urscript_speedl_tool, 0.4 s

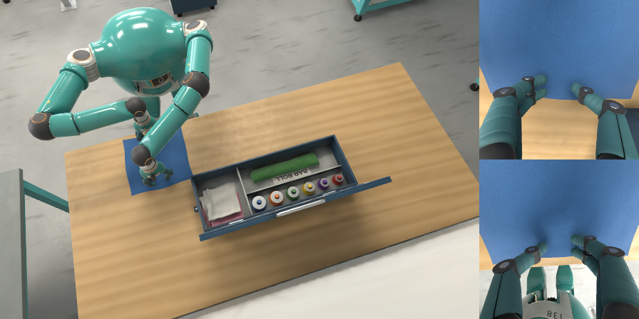R -396 1157 596, -3 100 0, -96 -3 -29, 36, tips 0 -27 146, 12 26 147, -12 26 147. L -345 1158 405, -1 100 -1, 96 1 28, 36, tips 0 27 145, 12 -26 146, -12 -26 147. Base. Camera 1180, -2 92 39, 100 2 0

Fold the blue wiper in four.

speedl(in_tool([0.000, 0.000, 0.008, 0.00, 0.00, 0.00]), a=5) # right
rq_move(182) # right
set_thumb([0.000, 0.000, 0.000]) # right
set_index([0.000, 0.000, 0.000]) # right
set_middle([0.000, 0.000, 0.000]) # right
speedl(in_tool([0.000, 0.000, 0.008, 0.00, 0.00, 0.00]), a=5) # left
rq_move(182) # left
set_thumb([0.000, 0.000, 0.000]) # left
set_index([0.000, 0.000, 0.000]) # left
set_middle([0.000, 0.000, 0.000]) # left
set_base([0.000, 0.000, 0.000])
